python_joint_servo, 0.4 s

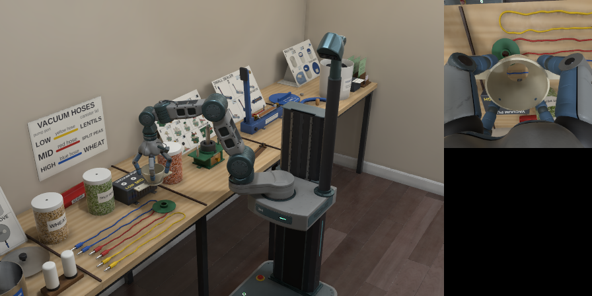R joints 46 16 16 92 0 72 -15, 361 -466 218, 1 0 -100, 69 -73 1, 97, tips 0 -58 157, 57 0 158, 0 58 158, -59 0 158. Torso joints 581. Base. Camera 1679 940 1280, -71 -55 -45, -61 80 -1
arm.servo_j([0.808, 0.272, 0.284, 1.604, -0.008, 1.248, -0.258])
arm.gripper.move(0.097)
arm.move_thumb(0.000, -0.058, 0.157)
arm.move_index(0.057, 0.000, 0.158)
arm.move_middle(0.000, 0.058, 0.158)
arm.move_ring(-0.059, 0.000, 0.158)
torso.move(0.581)
base.move(0.000, 0.000, 0.000)

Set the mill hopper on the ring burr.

arm.servo_j([0.986, 0.284, 0.116, 1.620, -0.007, 1.408, -0.458])
arm.gripper.move(0.082)
arm.move_thumb(0.000, -0.042, 0.155)
arm.move_index(0.033, 0.000, 0.154)
arm.move_middle(0.001, 0.033, 0.154)
arm.move_ring(-0.034, 0.001, 0.154)
